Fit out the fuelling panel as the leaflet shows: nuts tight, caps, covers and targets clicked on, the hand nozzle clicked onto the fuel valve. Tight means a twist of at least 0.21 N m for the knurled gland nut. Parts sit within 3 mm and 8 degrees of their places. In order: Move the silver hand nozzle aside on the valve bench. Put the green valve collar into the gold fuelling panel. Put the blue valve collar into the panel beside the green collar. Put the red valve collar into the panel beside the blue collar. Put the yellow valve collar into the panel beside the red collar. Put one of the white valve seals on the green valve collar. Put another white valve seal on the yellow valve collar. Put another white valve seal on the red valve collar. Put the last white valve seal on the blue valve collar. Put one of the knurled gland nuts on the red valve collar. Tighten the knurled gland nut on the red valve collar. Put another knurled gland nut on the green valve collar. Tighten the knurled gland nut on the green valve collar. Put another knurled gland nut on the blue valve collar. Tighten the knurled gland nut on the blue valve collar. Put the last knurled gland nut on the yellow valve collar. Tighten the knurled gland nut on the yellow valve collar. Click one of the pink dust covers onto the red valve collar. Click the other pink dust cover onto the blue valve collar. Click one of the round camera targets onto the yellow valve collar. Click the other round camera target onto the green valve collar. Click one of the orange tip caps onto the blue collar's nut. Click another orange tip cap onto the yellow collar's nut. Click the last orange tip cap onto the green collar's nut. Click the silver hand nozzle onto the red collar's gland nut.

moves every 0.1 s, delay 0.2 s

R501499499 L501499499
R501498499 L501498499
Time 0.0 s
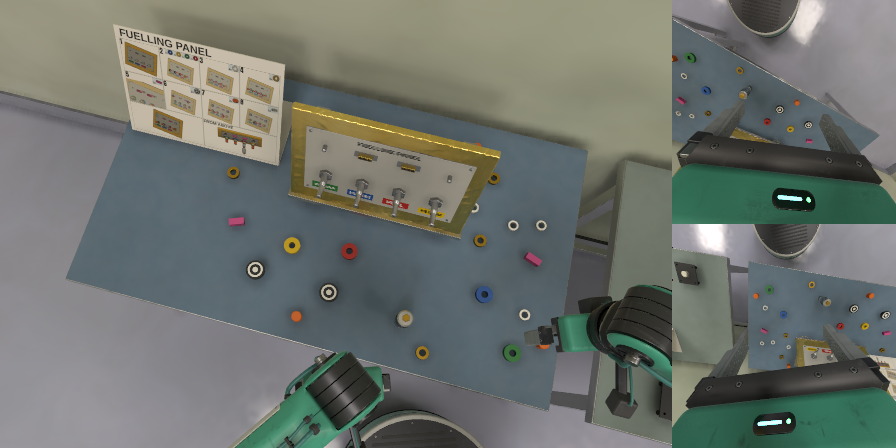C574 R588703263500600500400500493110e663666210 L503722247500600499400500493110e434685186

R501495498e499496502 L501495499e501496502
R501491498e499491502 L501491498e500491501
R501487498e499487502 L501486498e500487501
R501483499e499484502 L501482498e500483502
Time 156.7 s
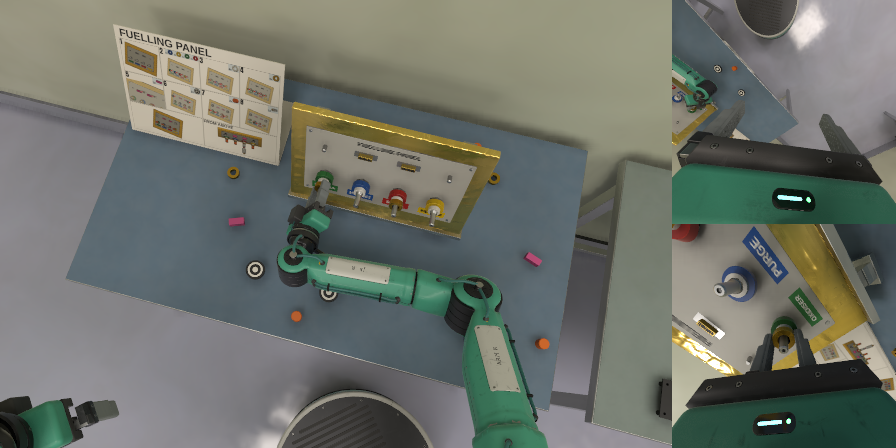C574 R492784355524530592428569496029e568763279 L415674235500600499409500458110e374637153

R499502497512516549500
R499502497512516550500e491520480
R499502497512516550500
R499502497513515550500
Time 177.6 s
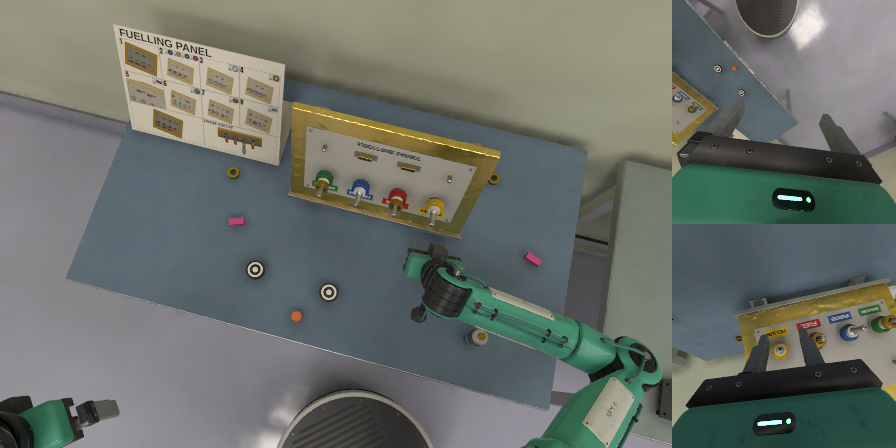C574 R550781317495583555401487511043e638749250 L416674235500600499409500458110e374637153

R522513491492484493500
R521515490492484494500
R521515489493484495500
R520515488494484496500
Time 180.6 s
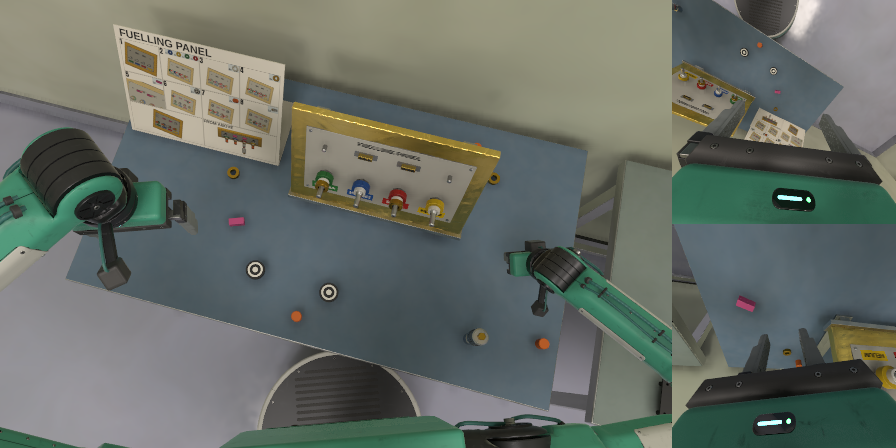C574 R604793315497594534400500493043e662716228 L436674300500600500400500492110e368637239

hold
hold
hold
L498510504500503500500
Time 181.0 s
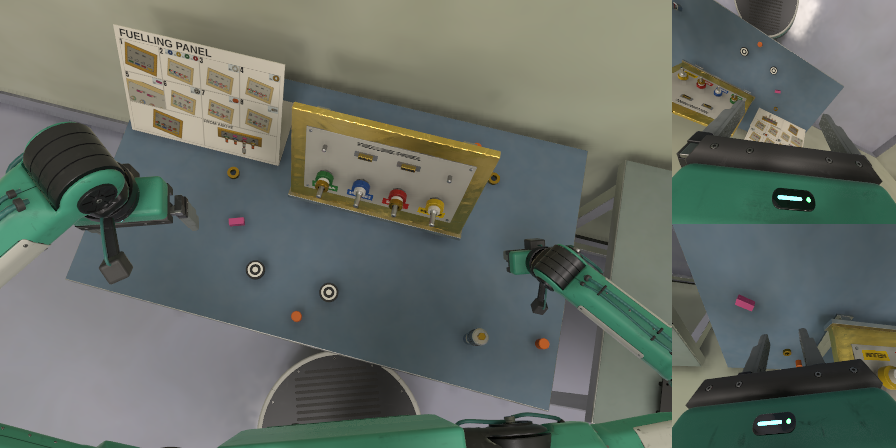C574 R604794316497594534400500493043e662716228 L436674301499600499400499492110e368637239

L498523513500505500500
L498536521500506500500
L497543525500506500488e499513519
L496546526500506500500e500513520
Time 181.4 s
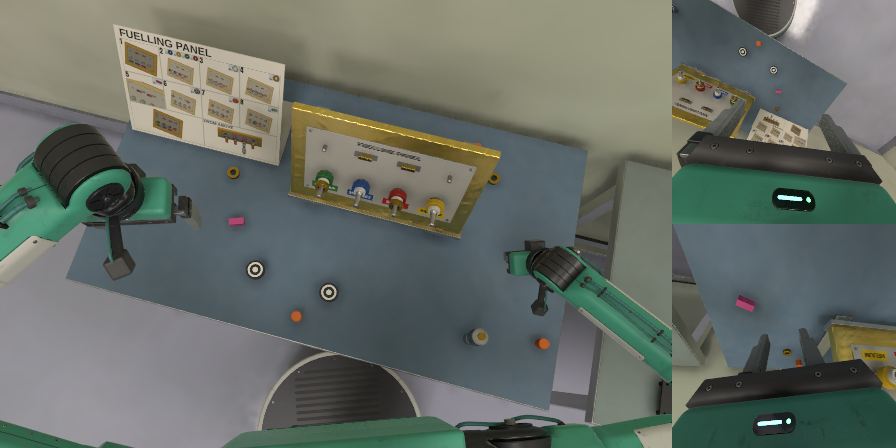C574 R604793316497594534400500493043e662716228 L436683306499600499400499498110e367640243

L497546525501506500488e500515521
L497546524501505500500e501516523
L497546525501505500488e502516523
L497546526501506499500e504517524
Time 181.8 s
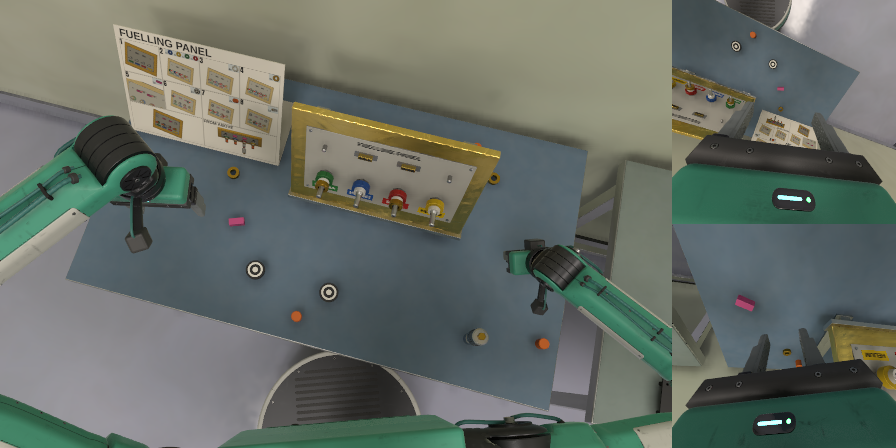C574 R604793316497594534400500493043e662716228 L435703317499600499400499507086e368646252

L497547526501506499488e505518525
L497547526501506500500e506519525
L497546526501505500488e508519526
L497545526501505500500e509520526
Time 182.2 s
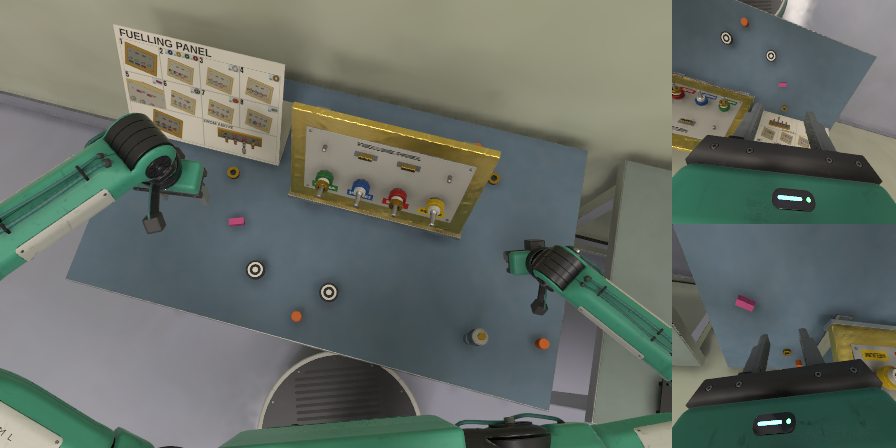C574 R604793316497594534400500493043e662716228 L434724329500600499401500516062e369654263

L497546526501506500500e510521526
L496547526500506500500e511524526
L496546526500505500500e512524525
L497546526501505500500e513524524
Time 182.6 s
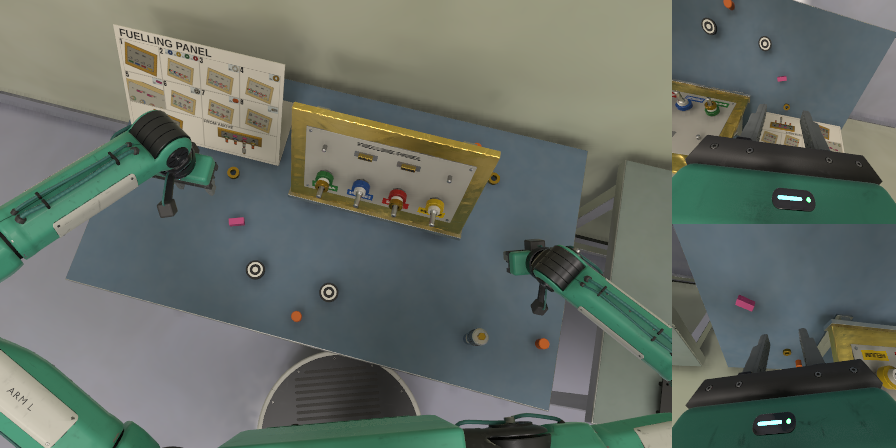C574 R604794316497594534400500493043e662716228 L433744341500600499403500524050e373663273

L497545526501505500500e513529524
L497545526501505500500e510539523
L497546526501506500500
R499499499 L496547527501506500500
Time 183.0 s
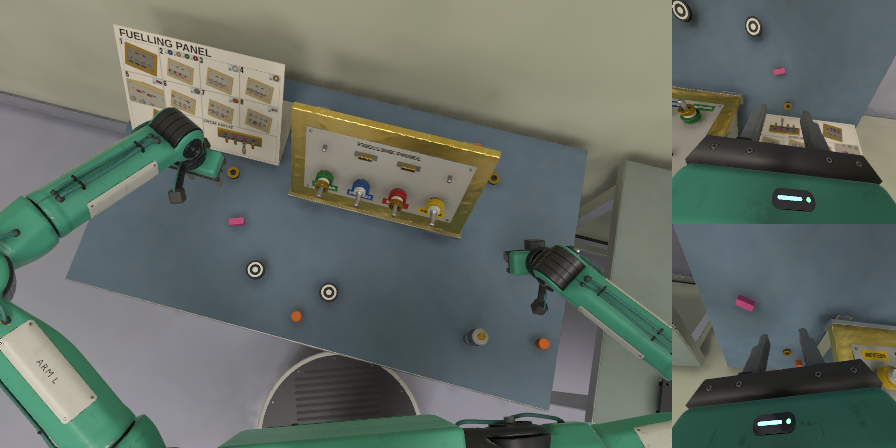C574 R604794316497594534400500493043e662716228 L432764352500600499405500531050e378676283

L496546527501505500500
L497546526501505500500
L498545526501505499500e524534518
L497545526501505500500e527535518
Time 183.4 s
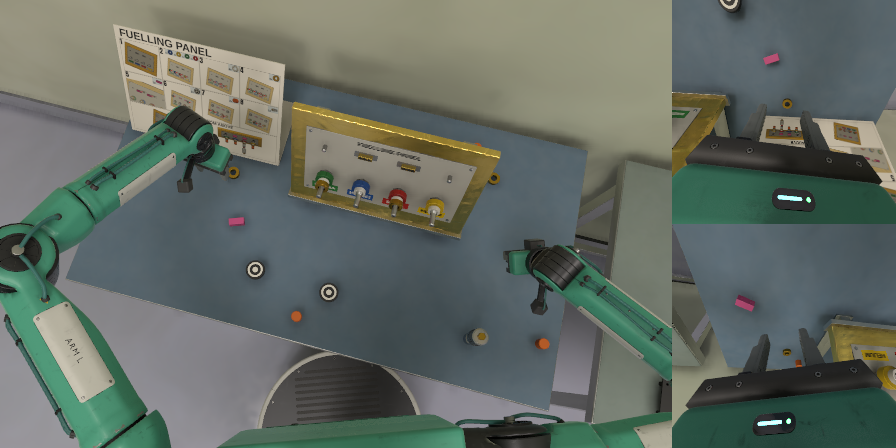C574 R604794316497594534400500493043e662716228 L431785364500600499408500539050e386691292

L497546527502505500500e530541517
L497547525501505500500e533544514
L497546520501505500500e534544512
L498539511501504500500e527536507
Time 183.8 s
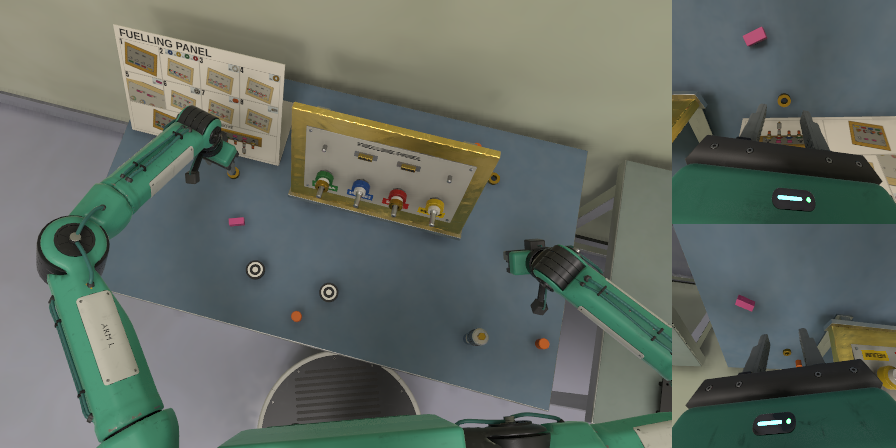C574 R604793316497594534400500493043e662716228 L430806375500600499411501546050e398708298

L499529504
L499514500
L499503499501500500500
hold
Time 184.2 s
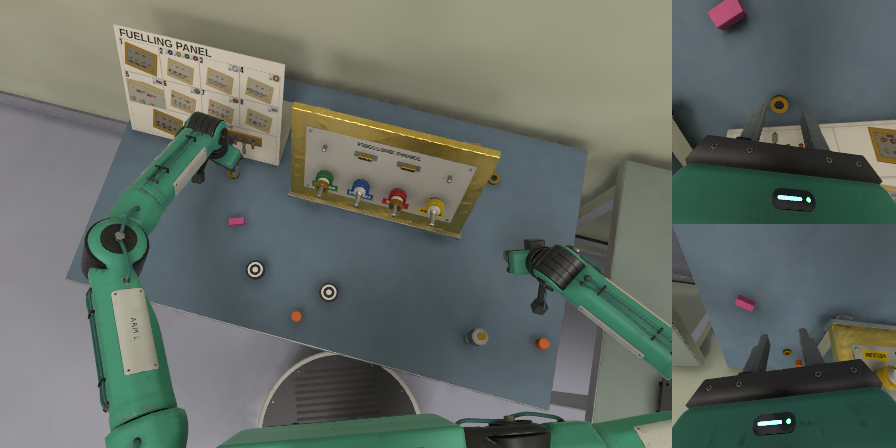C574 R604794316497594534400500493043e662716228 L430819378500600499413501550050e405719300

hold
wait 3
L499498498
hold
hold
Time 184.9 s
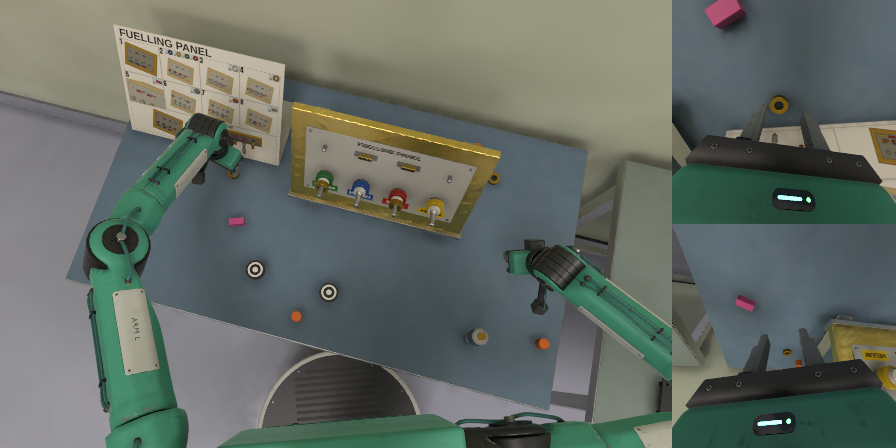C574 R604794316497594534400500493043e662716228 L430819378500600500413500550050e405718300

hold
L504507499
L508515499
L506519499
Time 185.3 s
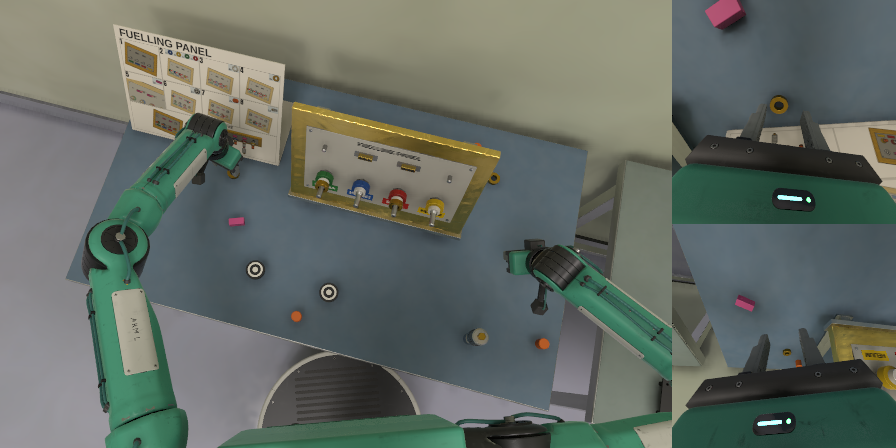C574 R604794316497594534400500493043e662716228 L431820378500600500413500550050e406719300

L501518499501500500500
L499515498
L499510498
L499505498
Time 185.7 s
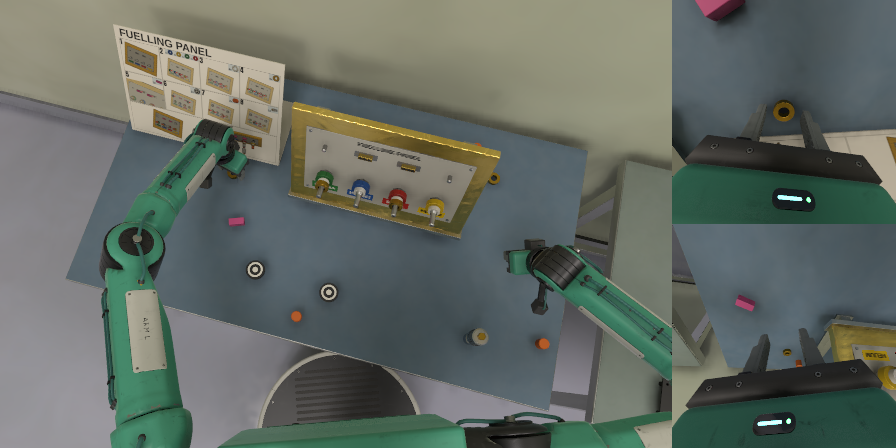C574 R604794316497594534400500493043e662716228 L432828378500600500413500550050e410726300

hold
hold
L500499499500500500460
L499499499500500500460
L499499498500500500460
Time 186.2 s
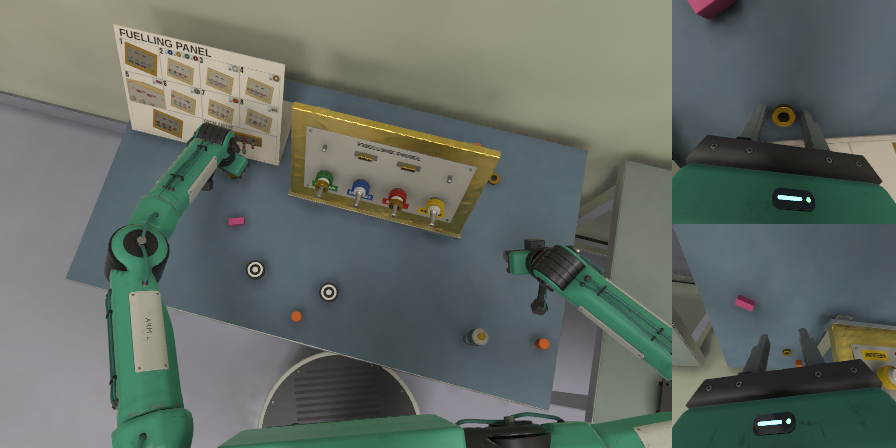C574 R604794316497594534400500493043e662716228 L432829378500600500413500550050e411727300

L499498498500500500470
hold
hold
hold
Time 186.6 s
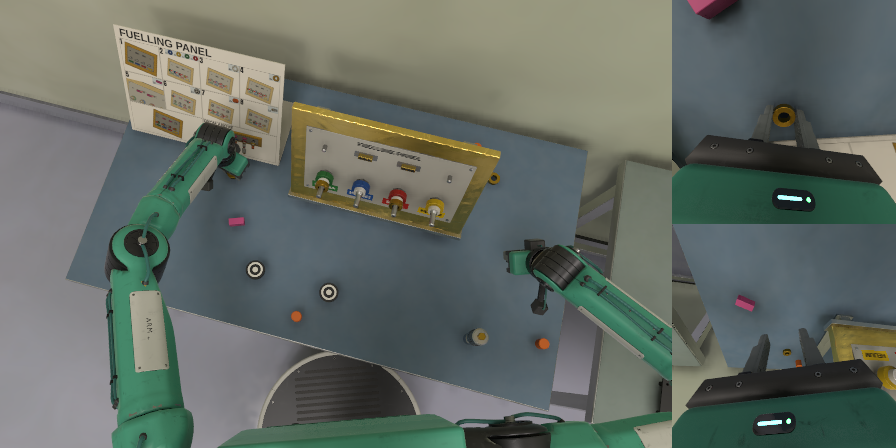C574 R604794316497594534400500493043e662716228 L432829378500600500413500550031e411727300

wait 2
L500485499502500500500
L501470498504500499500e480473500
L503463490508502495500e463463495
L509465480512504491500
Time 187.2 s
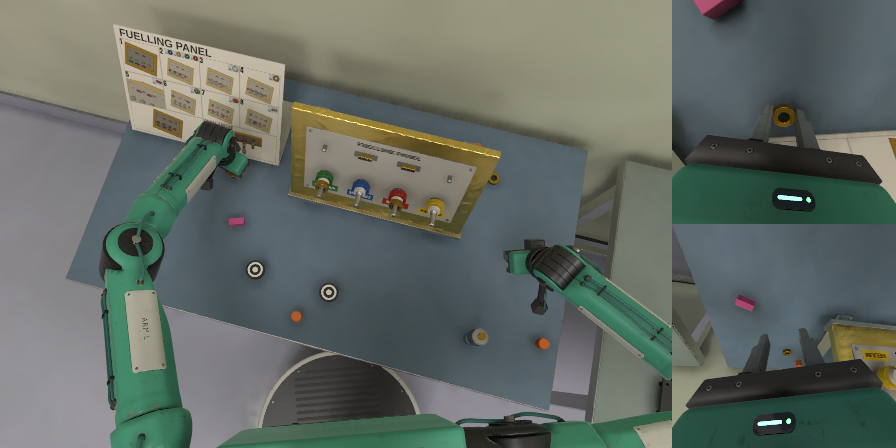C574 R604794316497594534400500493043e662716228 L433823378500600503413499550031e406721299

L513470474513505489500
L515475471513506488500
L517478471513506487500
L519478471513505487500e467488477
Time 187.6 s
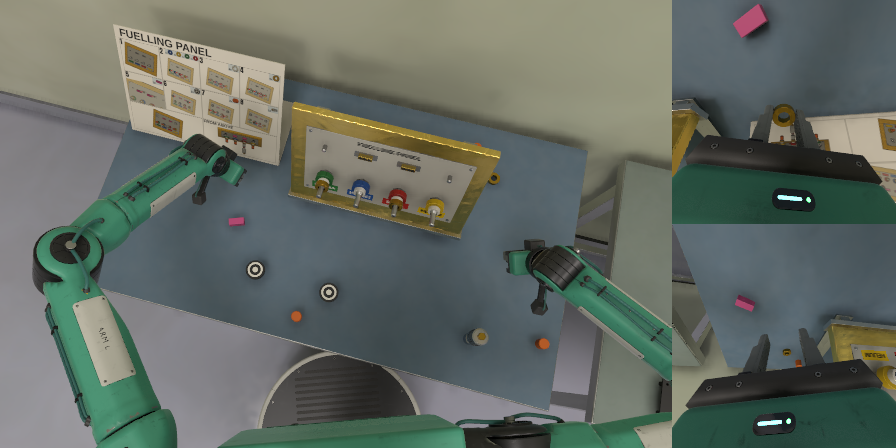C574 R604793316497594534400500493043e662716228 L438811369515597521417501556031e385707291

L520478471513504487500e472488478
L521478471513504487500e474496477
L523478472513504486500e474503476
L525480471513503486500
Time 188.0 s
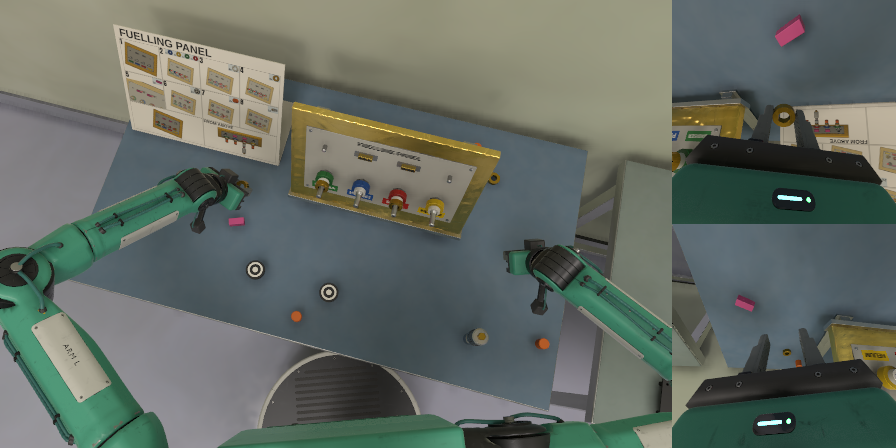C574 R604793316497594534400500493043e662716228 L446801357534586537421505561031e371702281

L529481472512501486500
L533478474513500486500
L537482476513498487500
L541483479513495487500
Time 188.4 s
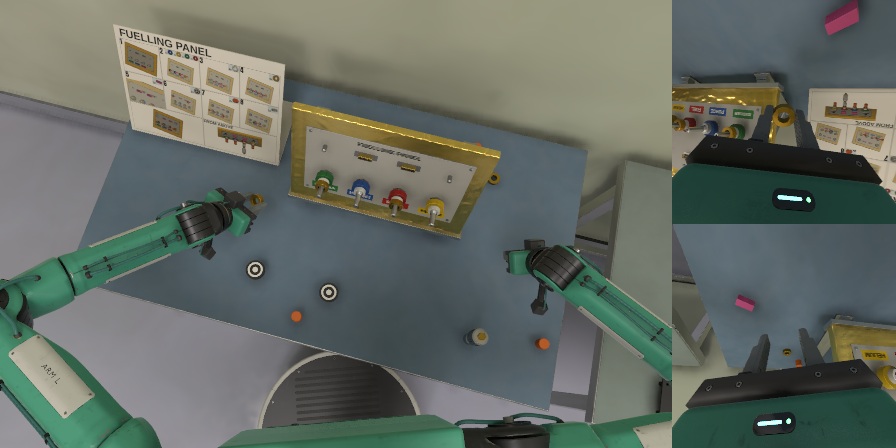C574 R604793316497594534400500493043e662716228 L459792345551570551424509564031e361713269

L545484481513492489500
L546485482512489492500
L547486484511487495500
L547487484511485497500e543558502
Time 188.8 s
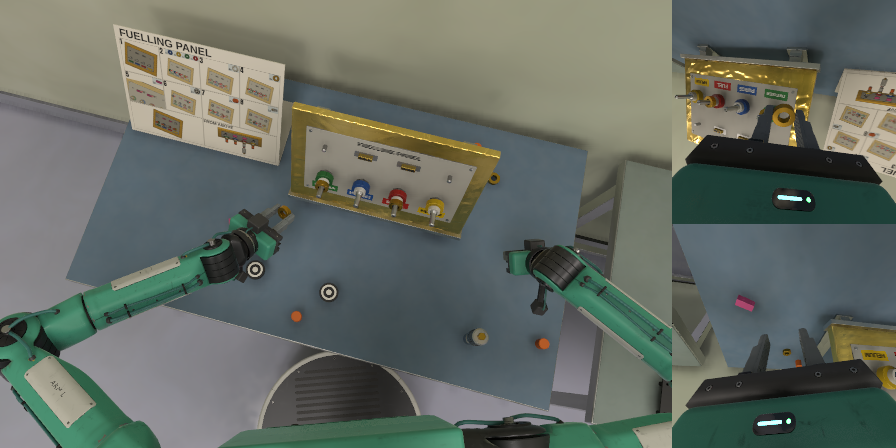C574 R604793316497594534400500493043e662716228 L477785337554551567419510558031e364740260

L546488485510484499500e552553508
L545488486509483501500e560549511
L543491491509483502500e566544513
L539494499509485503500e564534513
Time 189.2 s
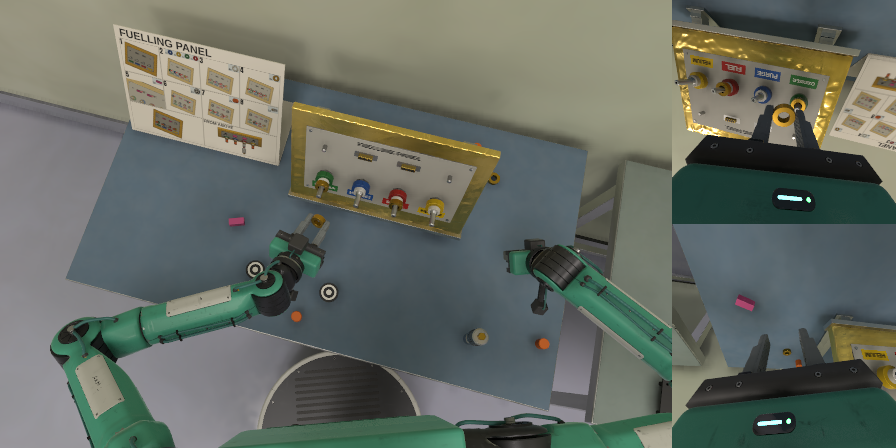C574 R604794316497594534400500493043e662716228 L497780331538539584408505539031e385763263

L527500509507491502500e545519511
L514504517504497500500e522505508
L503504513
hold
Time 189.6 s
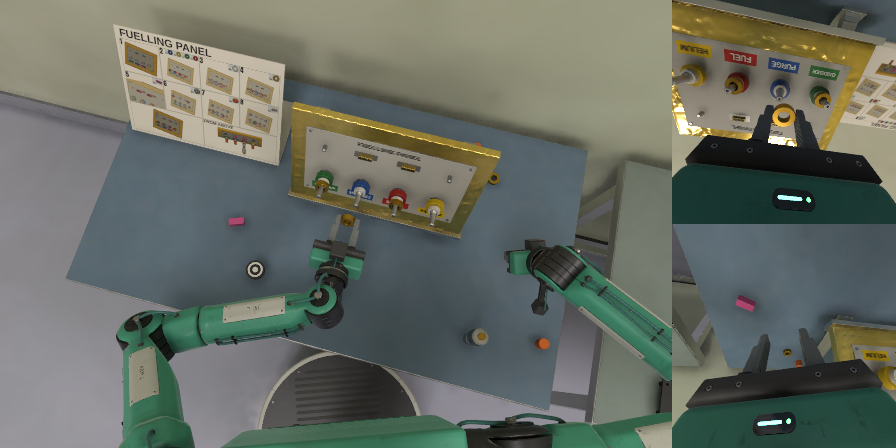C574 R605794316497594534400500493043e662717228 L509779334524531592403500526031e404772267

L499499498500500500500
L500499498
L501500500
L505504504
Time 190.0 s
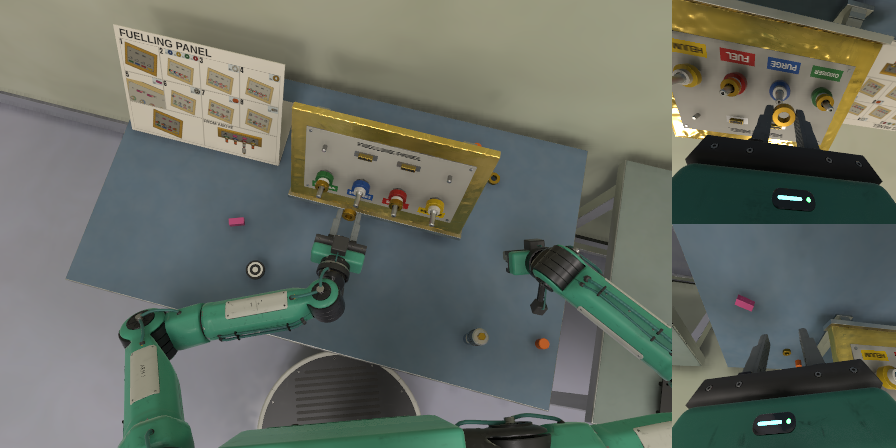C574 R604793316497594534400500493043e662716228 L509779336524531592403500526031e404772267

L509507509500501499500
L508507512
L505506514
L504506518
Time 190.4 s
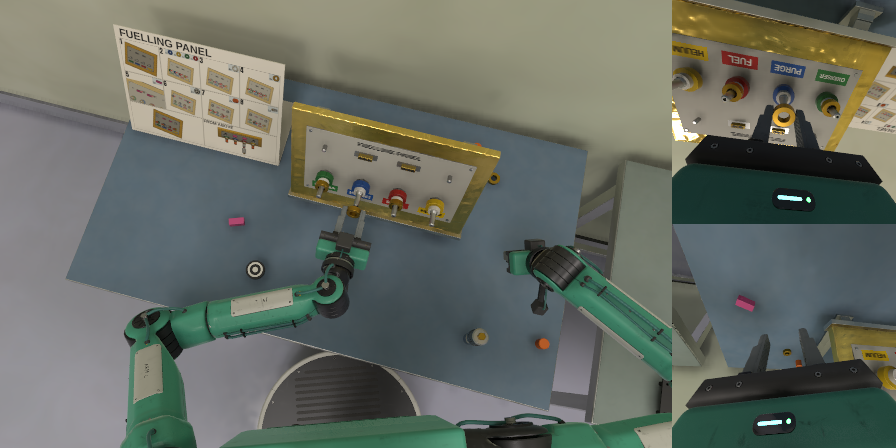C574 R604794316497594534400500493043e662717228 L512782339525530592404501526031e407773268

L505506520e509495510
L504504516
L502502510
L501501504
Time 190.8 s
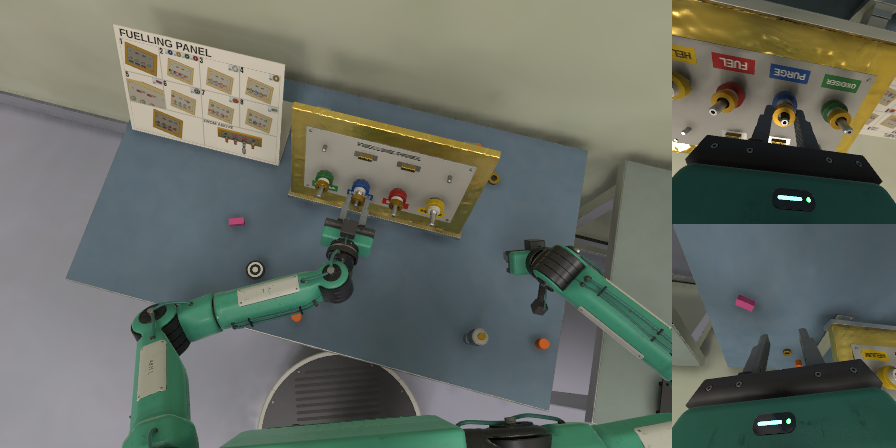C574 R604794316497594534400500493043e662716228 L515785347525530592404501526031e411771271

hold
hold
hold
L501500501505507519500
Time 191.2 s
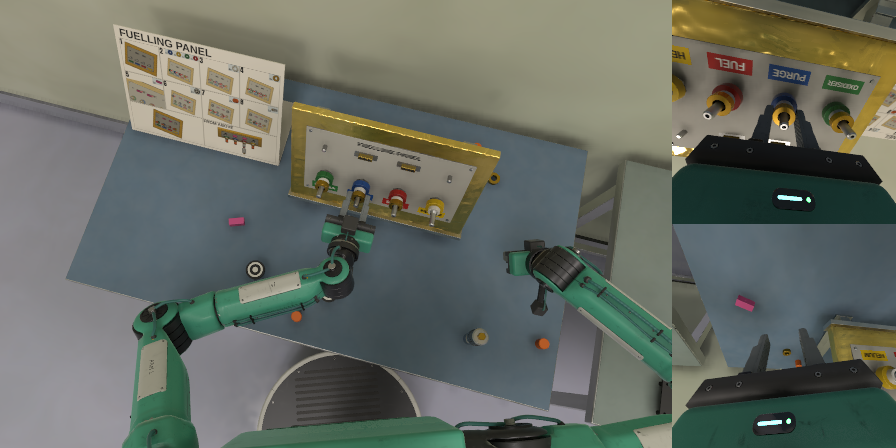C574 R604793316497594534400500493043e662717228 L514785348525530592403501526031e411771271

L501500501510513538500e494471527
L501500500512515546500
L501500500512516546500e498463531
L501499500512516546500
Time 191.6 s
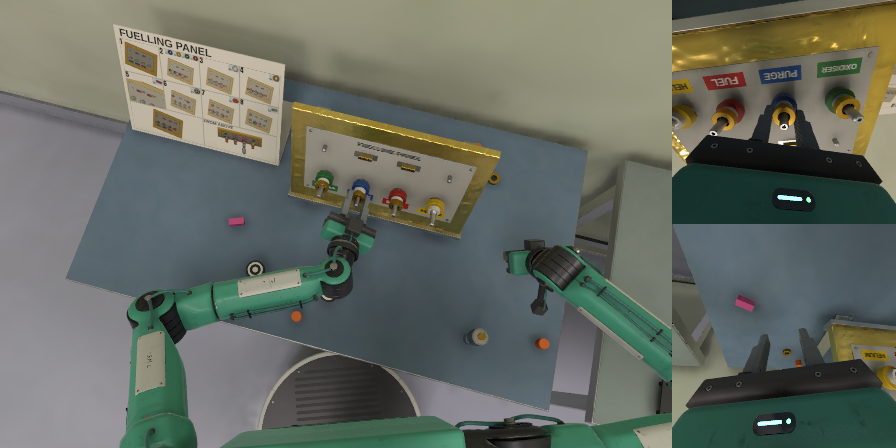C574 R604794316497594534400500493043e662717228 L514785348525530592418457537031e409762280

L501499500512516547500e504461528
L502499500513516547500
L502499500513516546500e510458526
L502499499513516546500
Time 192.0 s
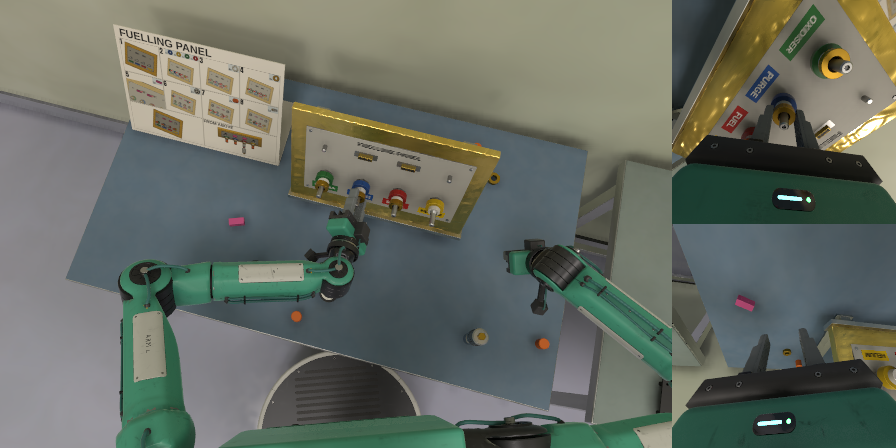C574 R604793316497594534400500493043e662716228 L514785348525531592474411537031e410746291

L502499499513516547500e516457523
L502499499513516547500
L502499499512516546500e522458518
L502499499512516546500
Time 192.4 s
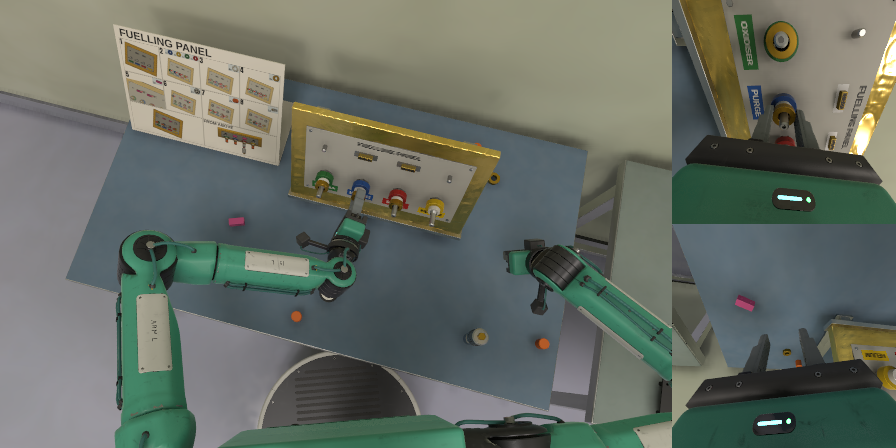C574 R604794316497594534400500493043e662716228 L514785348525530592544412517031e416728300

L502499499513516546500
L501499499513516547500e520474508
L501499498512516547500e512486504
L501499498512516546500e500500500
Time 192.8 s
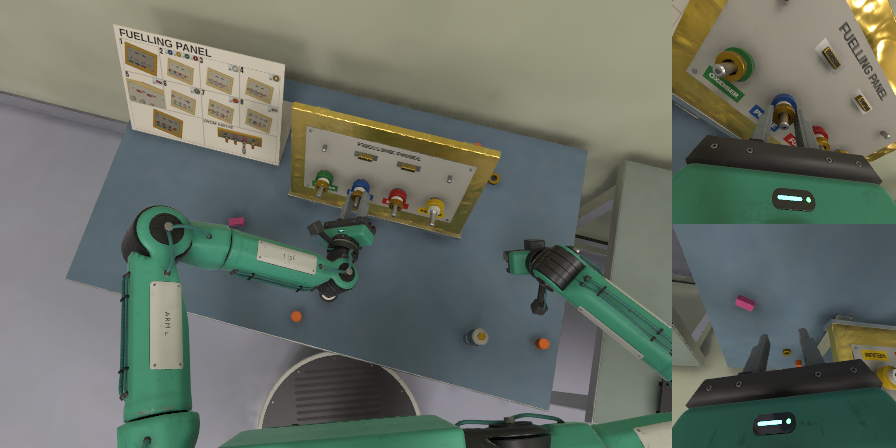C574 R604794316497594534400500493043e662716228 L514785348525531592591460488031e425713306

L501499498512515543500e501501500
L501499498508510527500e501501500
L501499498503504510500
hold
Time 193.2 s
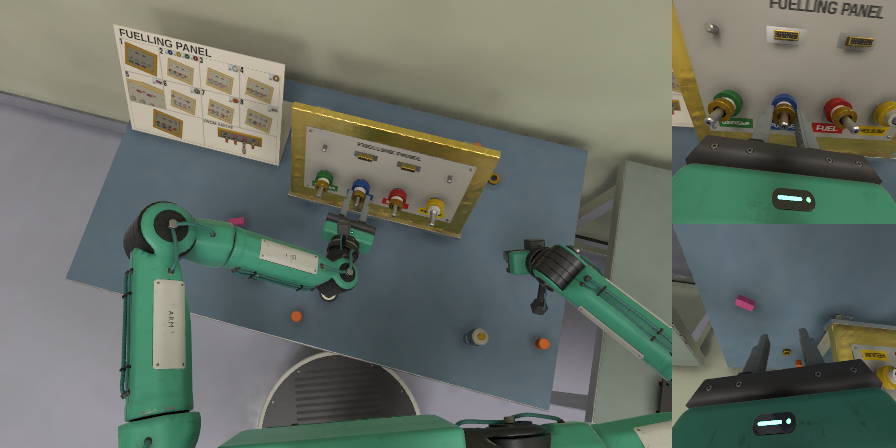C574 R604794316497594534400500493043e662716228 L514785348526531592593517468031e425713306

hold
L501499498500500500513
hold
hold
hold
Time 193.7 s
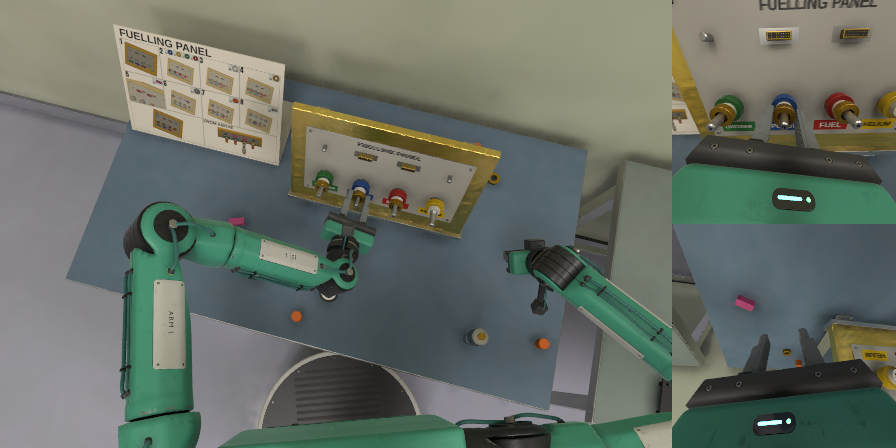C574 R604794316497594534400500493043e662716228 L515785348526531592593519468044e426713306

L498499498497497489500
L498499498492490469500
L498500499488485455500
L498500499487484451500e476547482
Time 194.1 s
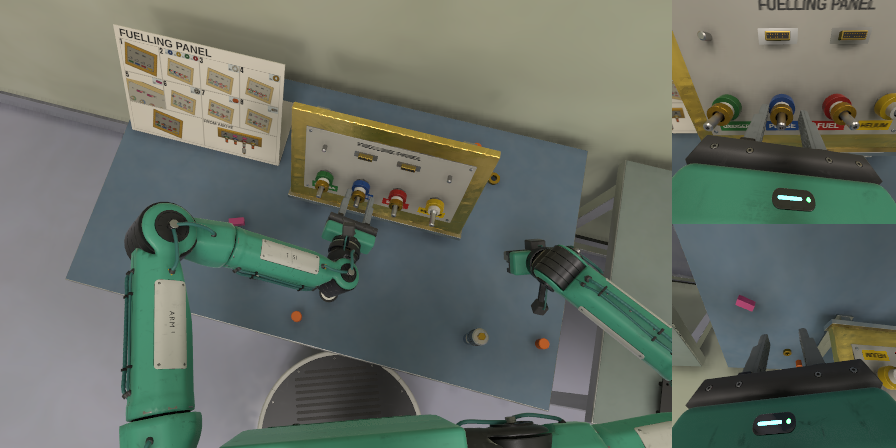C574 R605794316497594534400500493043e662716228 L515785348526531592595506471044e421718304

L498499499487484450500
L499499498487484450500e484544478
L499499498487483450500
L500499499488484450500e492543475
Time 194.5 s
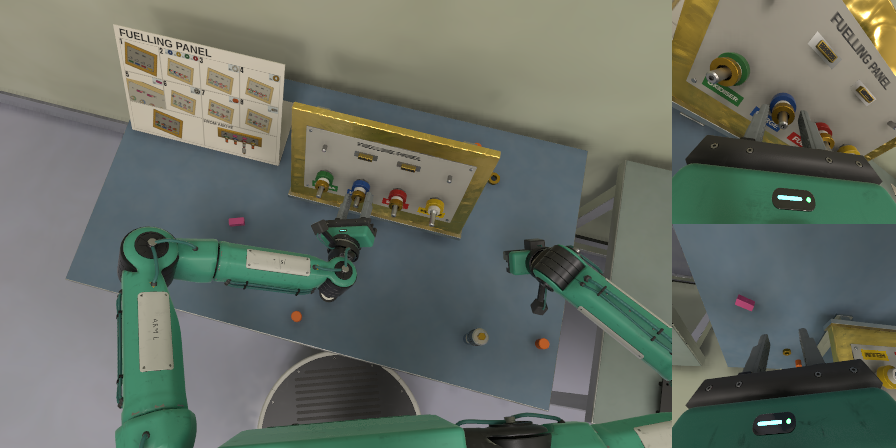C574 R604794316497594534400500493043e662716228 L515785348526531591577436500044e412738296

L499500499488484451500
L499499499487484451500e498540473
L498499498487483450500
L499499498487483450500e504538469
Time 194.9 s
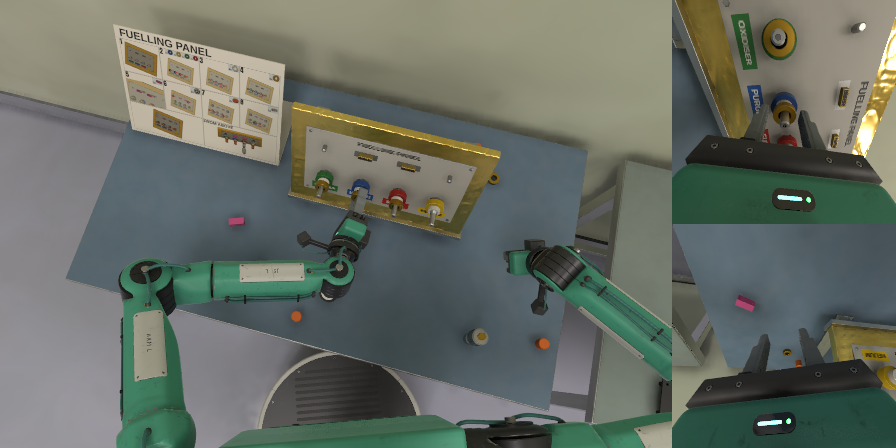C574 R604794316497594534400500493043e662716228 L515785348526531591512405529044e409756284

L499499498488484451500
L499498499488484450500e510534468
L499499499487483450500
L500499499487484451500e518533466
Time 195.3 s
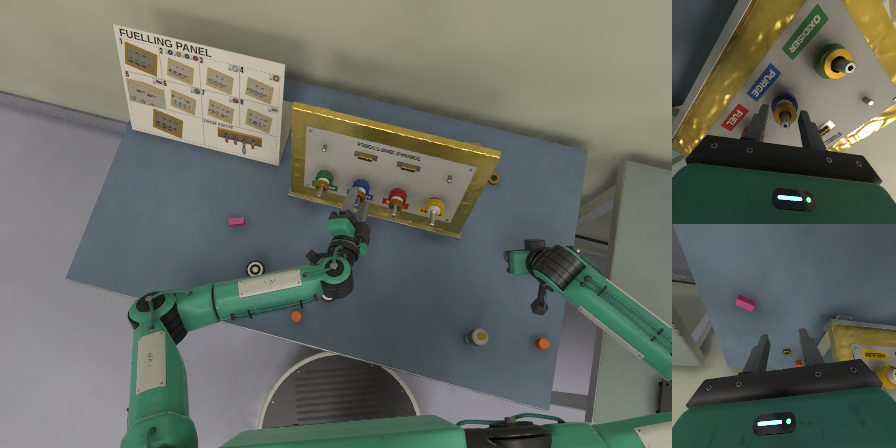C574 R604794316497594534400500493043e662716228 L515785348526531592439432540044e411772270

L500500498487484450500
L499499498488483450500e524529463
L499499498487483450500
L500499499487484450500
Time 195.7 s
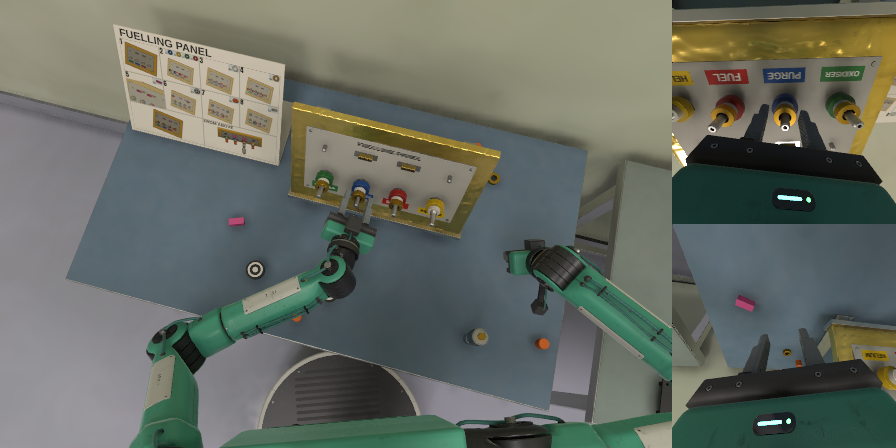C574 R604794316497594534400500493043e662716228 L515785348526531591404501527044e420786254

L500499499487484451500e537521461
L499499498487483451500e540517462
L499498498487483450500
L500499498487483450500e549509462
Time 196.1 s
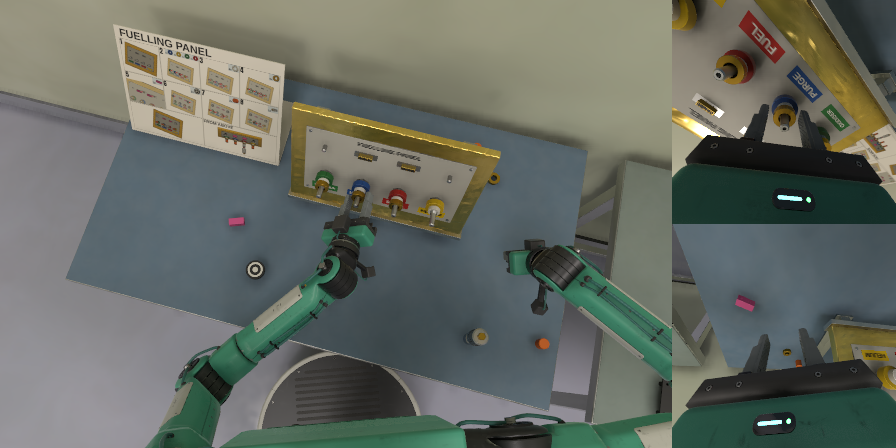C574 R604794316497594534400500493043e662717228 L515785348526531591428569497044e435795238

L500499499487483450500
L499499499487483451500e547500469
L498499498487483451500e527499484
L499499499487483451500e508500496
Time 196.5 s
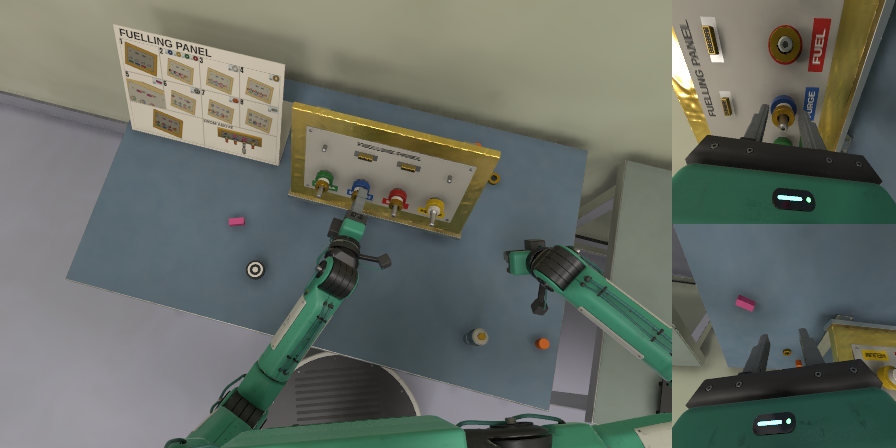C574 R604794316497594534400500493043e662717228 L515785348526531591498595468044e455797222

L499499500490487461500e501500501
L499498499496494481500
hold
hold
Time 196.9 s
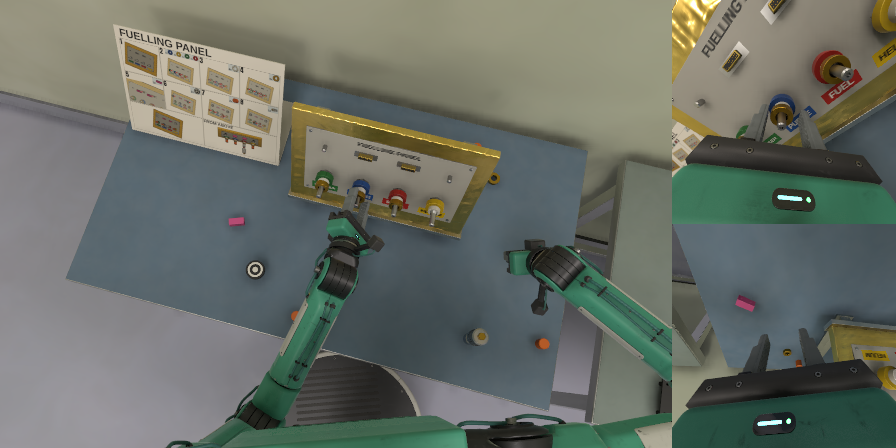C574 R604794316497594534400500493043e662717228 L515785348526531591558571459044e457797221

hold
L499500499500500500460
L499500499500500500460
L499500499500500500465
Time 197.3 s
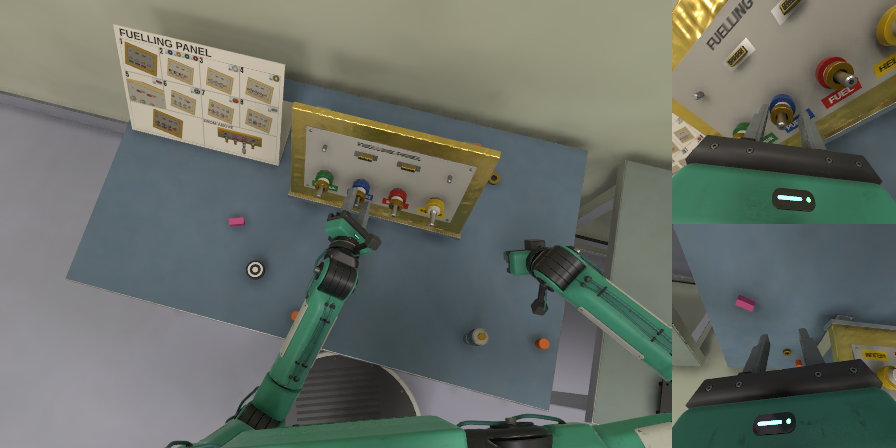C574 R604794316497594534400500493043e662717228 L515785348526531592559570460043e457797220

hold
L500501498502504511500e486501510
L500501499508510531500e464501525
L500501499512515545500
